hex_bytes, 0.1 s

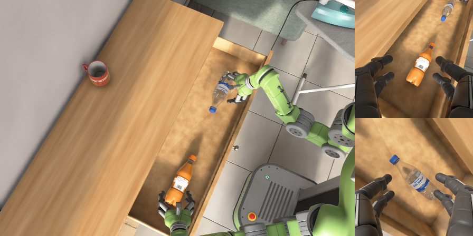R 265 1430 645, -41 89 19, -29 -32 90, 80, tips 18 -48 147, 18 48 147, -18 48 147, -18 -48 147. L 24 1365 165, -6 66 75, 100 7 2, 78, tips 18 47 147, 18 -47 147, -18 -47 147, -18 47 147. Camera 2359, 2 94 34, 100 -2 0

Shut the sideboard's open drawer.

80B79E7B27D98578D95D7800800800800800800800800800800800800800800800800800800610800800800800800800800800800800800800
